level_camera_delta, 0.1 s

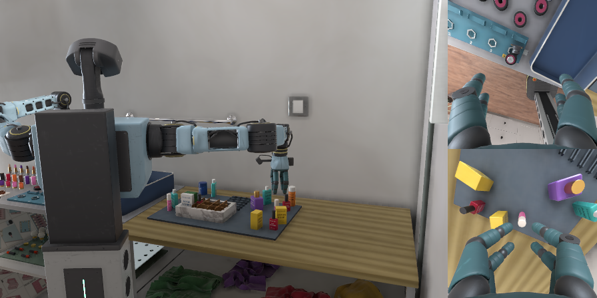R 203 473 1500, -1 100 0, -2 0 100, 28, tips 19 -22 131, 19 22 131, -19 22 131, -19 -22 131. L -683 344 1690, 0 100 0, 100 0 0, 112, tips 19 66 131, 19 -66 131, -19 -66 131, -19 66 131. Base. Camera 599, 0 20 98, 100 2 0

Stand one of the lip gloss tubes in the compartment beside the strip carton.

R510516499500499499499t500500500i500500500m500500499r500501499 L500500500 B500500500
